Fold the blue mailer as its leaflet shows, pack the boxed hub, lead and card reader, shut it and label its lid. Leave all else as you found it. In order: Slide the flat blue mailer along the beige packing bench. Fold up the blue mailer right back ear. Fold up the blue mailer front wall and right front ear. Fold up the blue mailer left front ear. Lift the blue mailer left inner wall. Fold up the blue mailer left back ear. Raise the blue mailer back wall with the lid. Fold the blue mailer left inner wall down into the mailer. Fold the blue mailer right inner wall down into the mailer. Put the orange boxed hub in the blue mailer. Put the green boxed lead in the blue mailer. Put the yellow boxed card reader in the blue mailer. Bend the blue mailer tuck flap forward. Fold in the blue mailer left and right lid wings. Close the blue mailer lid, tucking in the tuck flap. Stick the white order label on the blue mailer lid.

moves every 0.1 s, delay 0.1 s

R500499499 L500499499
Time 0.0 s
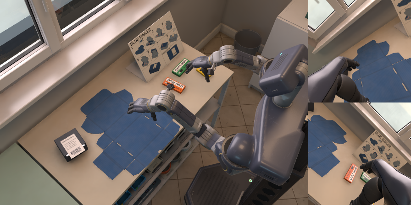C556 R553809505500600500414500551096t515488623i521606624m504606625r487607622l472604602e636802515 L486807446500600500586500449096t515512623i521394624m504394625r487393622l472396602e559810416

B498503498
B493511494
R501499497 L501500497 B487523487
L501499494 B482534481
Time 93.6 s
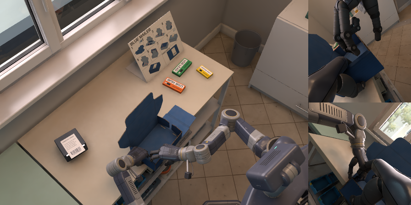C556 R504842401464593509410463523059t515510624i524583625m506584625r490540566l479539560e592830450 L484860409512598515437519425004t516461623i521441624m504442624r488442622l473436609e491840319

R499499500 L499501500
R494499502500503500500 L495501504500503500500
R490499503500506500500 L491501508500506500500
R488500504500508500500 L490501510500507500500
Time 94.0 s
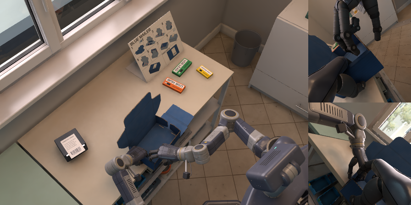C556 R502842402464593510411463526059t515510624i524583625m506584625r490540566l479539560e591830450 L483860409512598514435519427004t517461623i521441624m505443624r488443621l473436609e490839320

R488500504500507500500 L490501509500507500500
R490499503500506501500 L492501508500506500500
R492499503500505500500 L493501508500505500500
R494500502500504500500 L495501506500504501500
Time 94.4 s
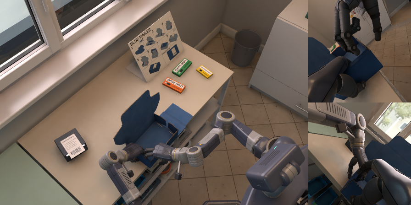C556 R497842404465593514414463535059t515510624i524583625m506584625r490540566l479539560e586829447 L478860413514598513428519433004t517461623i521441624m505443623r488444621l473436609e489833328

R496500501500503500500 L498501504500503501500
L500502502t498487496m500506497
L501504501
hold
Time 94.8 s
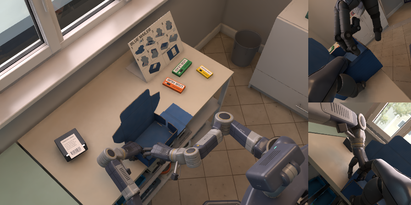C556 R496842404466593515415463538059t515510624i524583625m506584625r490540566l479539560e583828445 L477860414514598512426519436004t517461623i521441624m505443623r488445621l473436609e489830332

hold
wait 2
R502502503
R503504505 Lt497487495r499500500
R503506503
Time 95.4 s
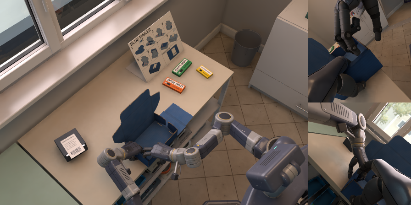C556 R496843404466593515415463538059t515510624i524583625m506584625r490540566l479539560e584829445 L477860414514598512426519436004t517461623i521441624m504443623r488445621l473436609e489830332

R502506501
R501506500e502500502
R500508500
R500510501
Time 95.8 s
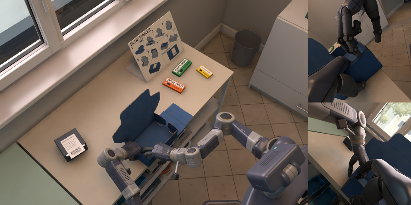C556 R497845405465592515415462538059t515510624i524585625m506584625r490540566l479539560e585830446 L477860414514598512426519436004t517461623i521441624m504443623r487444621l473436609e489830333

R500512501i500499500
hold
Ri500497501
Ri500496501
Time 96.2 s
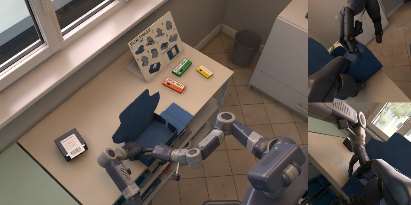C556 R497845405463592515416460537060t515510624i524587625m506584625r490540566l479539560e586830446 L477860414514598512426518436004t517461623i521441624m504443623r487444621l473436609e489830333

Ri500495501
Lt496488495m500506496
Ri500494501
hold
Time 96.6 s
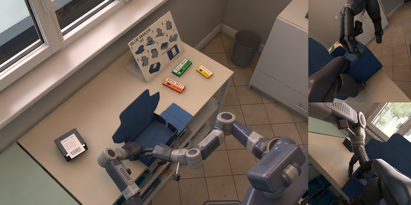C556 R497845405463592515416460537060t515510624i524587625m506584625r490540566l479539560e586831446 L477860414514598512426518436004t517461623i521441624m504443623r487444621l473436609e489830333

R499507502i500493501 Lr501502500
R499504502
R500502501i500493500
R500500501
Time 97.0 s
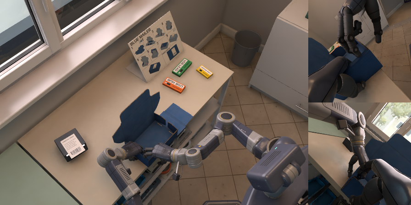C556 R497845405464592515416461537060t515510624i524585626m506584625r490540566l479539560e586830446 L477860414514598512426518436004t517461623i521441624m504443623r488445621l473436609e489830333

R501500502
R502500502
R502502501500500499500
R502504501
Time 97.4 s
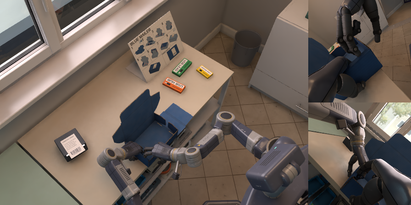C556 R497844406465593515415462537059t515510624i524583626m506584625r490540566l479539560e586830446 L477860414514598512426519436004t517461623i521441624m504443623r488445621l473436609e489830333

Ri499496500
R501504501
Ri498495499
hold
Lt496490496i500508497m501506497r500502499
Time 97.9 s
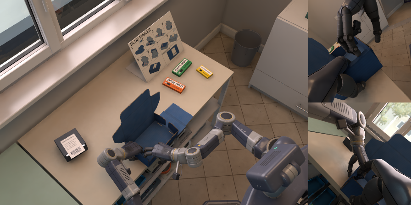C556 R497845406465592515415462537059t515510624i524584625m506584625r490540566l479539560e586830446 L477860414514598512426519436004t517461623i521441624m505443623r488445621l473436609e489830333

Lt496493498i500506499m500504499
Ri499495500 L501503501t496495499i500504499m500502500r500501499
L501502501t497497499i500503499m500501500
Lt497498499r499500500
Lt497499499i500502499m500500499r500499500
Ri499495501 L501502500t497499500m500499500
hold
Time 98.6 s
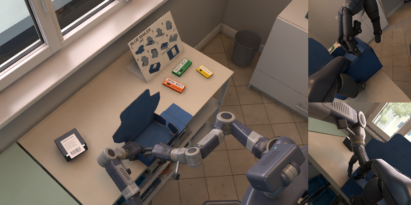C556 R497845406465592515415462537059t515510624i523584625m506584625r490540566l479539560e586830446 L477860414514598512426519436006t517462623i521440625m504441624r488444621l473436609e489830333

Lt497500500
Lt497501501m500500501l500499500
R501506501i499496500
R501509501
R501512501
R501513502i500495500
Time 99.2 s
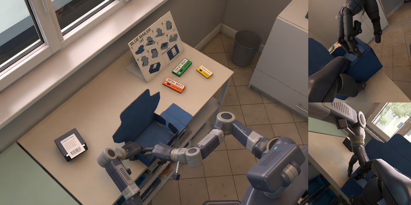C556 R497845405464592515416461537060t515510624i523585626m506584625r490540566l479539560e586831446 L477860414514598512426519436007t516462624i521440625m504441625r488443621l473435609e489830332

R500513502 L500503501t498501500
hold
Ri500493500
hold
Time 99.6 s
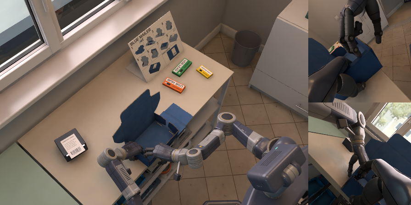C556 R497845405462591516416459537060t515510624i523585625m506584625r490540566l479539560e587831446 L477860414514598512426518436007t516462624i521440625m504441625r488443621l473435609e489830333

hold
R500512502i500492500
R500514501
R500515501
R499515501
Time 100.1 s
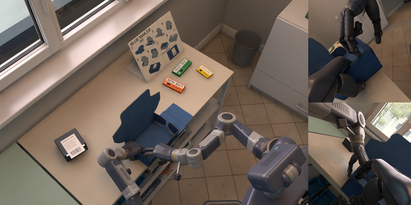C556 R497845406462591516417459537060t515510624i524586625m506584625r490540566l479539560e587832446 L477860414514598512426518436007t516462624i521440625m504441625r488443621l473435609e489830333

R499515501i499490501
hold
hold
Ri500489501
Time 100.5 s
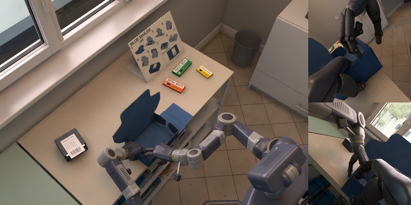C556 R497846405461591516417458537060t515510624i523586625m506584625r490540566l479539560e587832446 L477860414514598512426518436007t516462624i521440625m504441625r488443621l473435609e489830333

hold
hold
R499509502i500489500
R499502502i500488500e495492500
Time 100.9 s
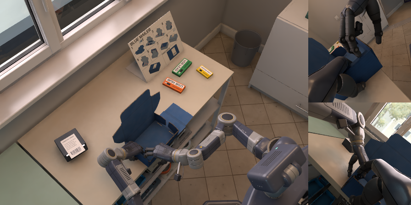C556 R497846405461591516417458537060t515510624i524585626m506584625r490540566l479539560e587832446 L477860414514598512426518436007t516462624i521440625m504441625r488443621l473435609e489830333

R499496501e494489500
R500491500
R501487499i499493499
R501485499i500503500
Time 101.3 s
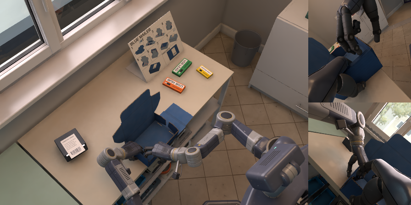C556 R497843406465593515415462537055t515510624i524576626m506584625r490540566l479539560e586829447 L477860414514598512426519436007t517462624i521440625m504441625r488443621l473435609e489830333

R501490500i500508500
Ri500509500
hold
hold
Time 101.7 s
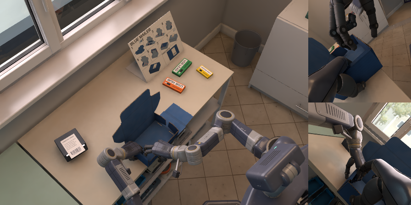C556 R497839406466593515415463538058t515510624i524582625m506584625r490540566l479539560e584827446 L477860414514598512426519436007t517462624i521440625m504441625r488443621l473435609e489830333

R514484504 Lt497500500i500504499
R527470509500499500500e513488514 L501502500t498493498i499507498m500502499
R531472516500494501500e527492521 Lt499486494i499511496m500504498r500502499
R530482522500488501500 Lt500485494i499512496
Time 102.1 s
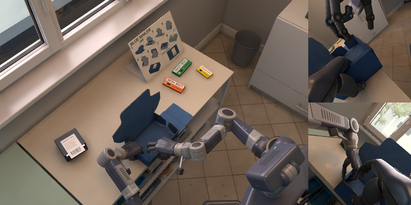C556 R504831409465593514415463536059t515510624i524584625m506584625r490540566l479539560e590824452 L477860414514598512426519436006t516461624i521440625m504441625r488443621l473435609e489830332

R530489526500484501500 Lt500485494i500513496m500505498
R529493528500483501500 L502500500
R528496529499483501500 L504500497
R527497529499483501500e555513507 L507501493500501500500m500503499e499503492
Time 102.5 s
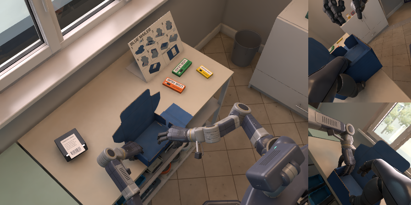C556 R515827418462592507410461518059t515510624i524584625m506584625r490540566l479539560e608828458 L477860414514598512426519436004t516461623i521441625m504442624r487444621l473435609e489830332

R526498530500484501500 L508501491
R524499531500484501500 L508500491500501500500
R522500533500483501500 L507501492500502500500
R520501534500483501500 L506501493
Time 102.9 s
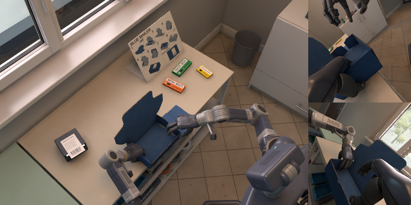C556 R527827433460592496409460493059t515510624i524584625m506584625r490540566l479539560e633835459 L480860411514598512425518437004t516461623i521441625m504442625r487444621l473435609e489833328

R518502535499483501500 L506501493
R516504535500483501500 L506501494500501499500
R515504535500483502500e500501499 L504501495
R514505536500483501500e496494503 L503501496500501500500
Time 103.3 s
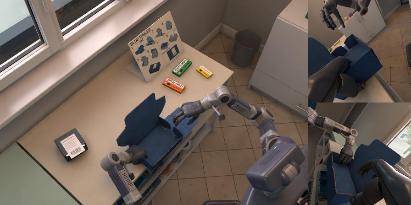C556 R533827447460591486413458473059t515510624i524584625m506584625r490540566l479539560e637838457 L482860409514598512424519438004t516461623i521441625m504442625r487444621l473435609e489834326

R514504535500483501500
R512503531500485501500
R507502518501491501500
hold
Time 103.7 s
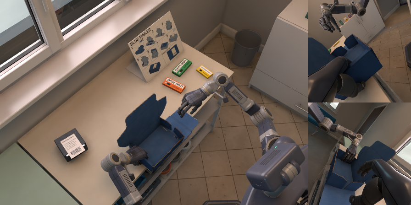C556 R539829462463590476423456453059t515510624i524584625m506584625r490540566l479539560e634835459 L483860408515598512424519438004t516461623i521441625m504442625r487444621l473435609e489834325

hold
Lt499485494i499513494r500501500
hold
hold
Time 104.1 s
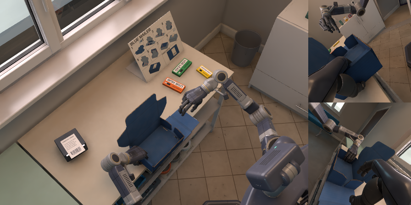C556 R540830463463590476425456451059t515510624i524584625m506584625r490540566l479539560e633835459 L483860408515598511424519438004t516461623i521441624m504442625r487444621l473435609e489834325

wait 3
L501500500t501477490i499518493m501506498r501503499l500501500
Lt501481492i499514495m501505498r501502499
L502500500t500493498i499505499m500501500r500501500l500501500
L502500501t500501500i500499500m499499500r499499500l500499500
L502500501t500502500i500498500m499498500r499498500l500498500
L502500501t500499500i500501500m500500499r500499500l500501500
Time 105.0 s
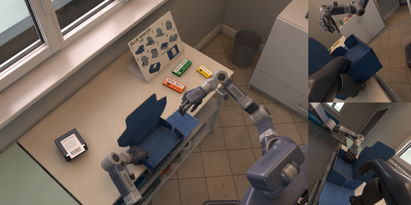C556 R540830463463590476425456451059t515510624i524584625m506584625r490540566l479539560e633835459 L483860408515598511424518438008t516462623i521439625m504441625r487443621l473435609e489834325

L502500501t499500500i500500499m500499500r500499500l500499500
L502500501t499503500i500497500m500496500r500496500l500496500
Lt499509500i500493500m500493500r500491500l500496500
L502500501t499511500i500492500m500495500
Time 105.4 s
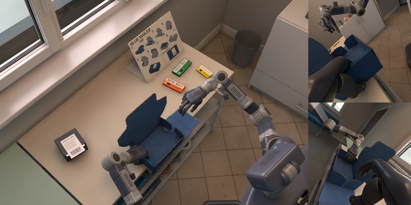C556 R540830463463590476425456451059t515510624i524584625m506584625r490540566l479539560e633835459 L483860409515598511424518438012t516464623i521436625m504438625r487440621l473433609e489834326

Lt498511501i500493500
Lt498509501i500496500
Lt499506501i500501500m500499500
Lt499502501i500504500
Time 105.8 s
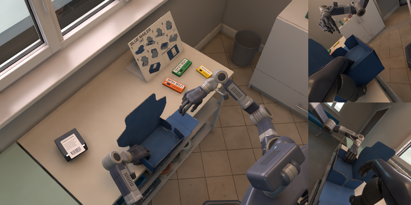C556 R540830463463590476425456451059t515510624i524584625m506584625r490540566l479539560e633835459 L484859409515598512423519438026t515472623i521428625m504434625r487434621l473432609e489834326

Lt500501501
Lt500502501i500501500
Lt500493498i500504499m501502499r500503500l500502500
R497500495501499498500t500502500i500499500m500499500 Lt501483495i500509498m501505499
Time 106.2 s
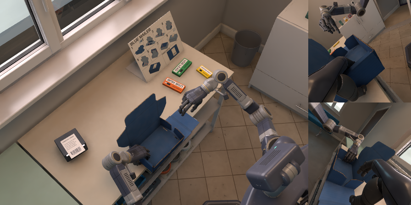C556 R540830463463590476425456451059t515510624i524584625m506584625r490540566l479539560e633835459 L484859409514598511423518438024t515471624i521431625m504433625r487434621l473432609e489834326

R490502488502498496500t500507500i500497500m500497500r500500499l500500499 Lt502477492i499512497m500507498
R484503483504498494500t500505500i500495500m500495500r501500500l500499500 Lt502483494m500505499
R482503481504498493500t500501500i500499500m500499500r500500501l500500501e485487505 L500499499501500500500t501492498m500505499r500503500l500504500
R482503481504497493500t500505500i500497500m500497500r500500499l500500499e484486505 Lt500501501i500503499m500502500
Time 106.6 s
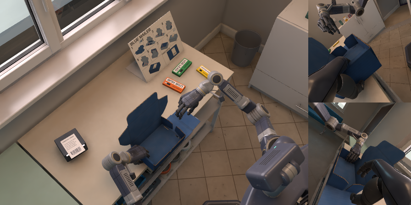C556 R535831458470593479423463447050t515515624i524580625m506580625r490540566l479539559e630833460 L484860409515598511424518438006t516458620i520437624m504439624r487437621l473434609e489835326

R482504481504497494500t499500500i500499500m500499500r499500500l501500500 Lt500503502i500501500m500501501r500503500l500504500
R483507482505497494500t500504500i500497500m500497500r500500499 Lt500504502r500502500
R486512485505497493500t500502500m500497500r500500501l500500501 Lt500504502i500500501l500502500
R491517489503498494500t500504500i500495500m500495500 Lt500503501r500502500
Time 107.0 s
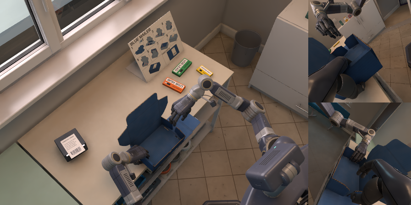C556 R528834451481597484423475442046t515517624i524578625m506578625r490540565l479539559e622827462 L484860409515598512424519438011t515463623i520437624m504439625r487440621l473438609e489835326

R496521495t500504500i500495500m500495500 Ll500502500
R499524498t500504500i500495500m500495500 Lt500502501r500502500
R501524499t500504500i500495500m500495500e505510497
R501523499501500500500t500504500i500495500m500495500e505509497 Lt500502501
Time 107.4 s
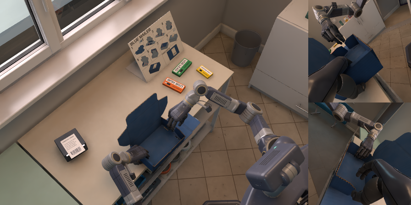C556 R526845449485598485422479440034t515522625i524571625m506571625r490540566l478539560e621831460 L484860409515598512423519438012t515465624i520437625m504439625r487441621l473441609e489835326

R501521500t500504500i500495500m500496500 Lr501500500
R500516499i500499500m500498500 Lt500502500i501500500
Rt500507498i500496499m500496499r500500498l501500498
R501501499t500502500i500498500m500499500r500500499l501500500
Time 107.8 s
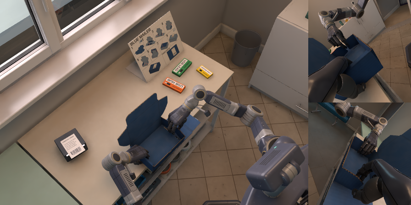C556 R526852449485598486422480440026t516526625i524568625m506567625r490540566l478539560e621834459 L484860409515598512423519438012t515465624i521437625m504439625r488441622l473441609e489835326

Rt500505499i500496499m500497499r500500499l500500499 Lt500503501
Rt499502501i500496501m500496501r500500501l500500501
Rt499503500i500496500m500496500
Rt500502500i500496500m500496500
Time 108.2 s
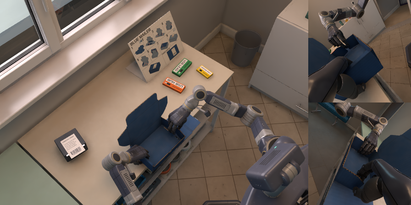C556 R526852449485598486422480440017t515531624i524563626m506563625r490540566l479539559e622835459 L484860409515598512424519438013t515465624i521436625m504439625r488441622l473441609e489835326

Rt500504500i500494500m500495500
Rm500495500
Rt500503500i500495500m500495500
Rt500504500i500494500m500495500
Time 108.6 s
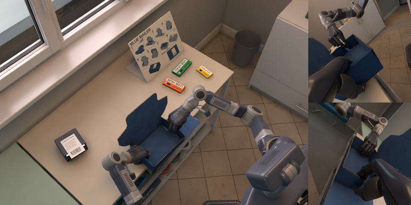C556 R526852449485598486422480440007t515535624i524556626m506556625r490540566l479539560e622834459 L484860409515598512424519438013t515465624i521436625m504439625r488441622l473441609e489835326

Rt500504500i500494500m500495500
Rt500504500m500496500
Rt500502499m500499499
Rt501507497i499496498m500497498r500500499l500500499
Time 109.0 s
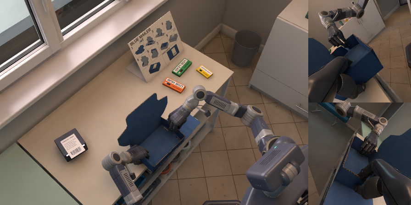C556 R526852449485598486423480440001t515537625i524552626m506553626r490540566l479539560e622834459 L484860409515598512424519438013t515465624i521436625m504439625r488441622l473441609e489835326

Rt501513495i498494497m499495497r500500497l501500497
Rt501514495i498493497m499494497
R500499499r500500497l501501497
R497501500498500498500t502513496r500500497l501500497
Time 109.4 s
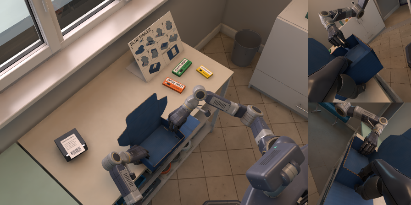C556 R526852449485598486422480440000t515538624i524551625m506552625r490540563l479539557e622834459 L484860409515598512424519438013t515465624i521436625m504439625r488441622l473441609e489835326

R494503500495500495500r500500497l500500498
R494504499496500495500r500500497l500500498
R496503499498500498500
R499502499499500499500m500493497r500501497l500501498
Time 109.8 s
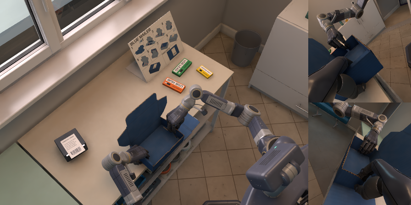C556 R524853449491598481422481441000t515538624i524550625m506553625r490540559l479540554e617833459 L484860409515598512424519438013t516465624i521436625m504439625r488441622l473441609e489835326

hold
hold
R500501500498500498500m499493496r500501499l500501499
R500501500497500497500 Lt499502500m500500501
